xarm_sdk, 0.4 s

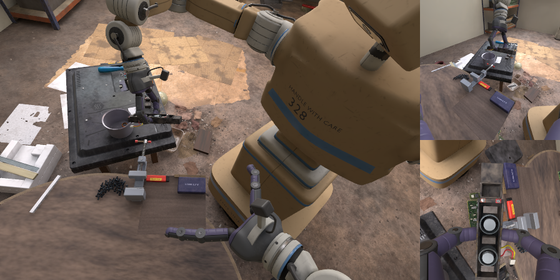R 451 -327 626, 8 56 -83, 71 55 44, 26, tips 0 -23 130, 0 20 130. L 491 -26 731, 0 -91 -41, -100 -1 0, 126, tips 0 102 126, 0 -102 129. Camera 624 52 1121, -45 -37 -82, -76 64 13
right.set_servo_cartesian([450.6, -327.2, 625.6, 152.0, -20.4, 138.6])
right.set_gripper_position(175)
right.move_thumb(0.0, -22.5, 129.6)
right.move_index(0.0, 20.0, 130.3)
left.set_servo_cartesian([491.4, -26.3, 731.4, 179.4, -66.0, -89.1])
left.set_gripper_position(850)
left.move_thumb(0.0, 102.0, 126.4)
left.move_index(0.0, -102.4, 128.8)

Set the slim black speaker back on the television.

right.set_servo_cartesian([427.3, -421.2, 578.6, 159.6, -23.0, 117.1])
right.set_gripper_position(76)
right.move_thumb(0.0, -4.0, 119.2)
right.move_index(0.0, -9.1, 112.3)
left.set_servo_cartesian([491.6, -26.3, 730.9, 179.3, -66.0, -89.0])
left.move_index(0.0, -102.5, 128.3)
